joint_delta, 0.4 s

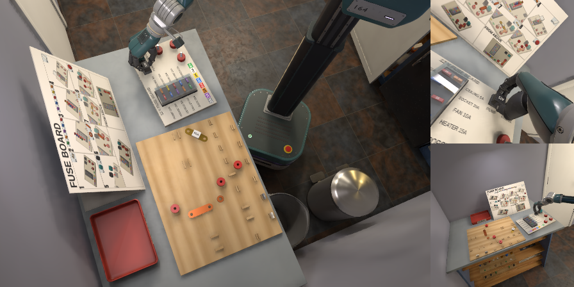R joints -44 39 40 101 37 -45 29, 275 -583 51, 7 1 -100, 73 -68 4, 16, tips 16 31 123, 24 62 125, 7 62 125, -10 43 56, -22 42 51. Torso joints 872. Base. Camera 796 -244 1045, -32 -2 -95, -31 95 8

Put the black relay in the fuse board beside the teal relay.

R491500505512498494508485t501516495i499492497m499492497r500499500l500500500 B500500500
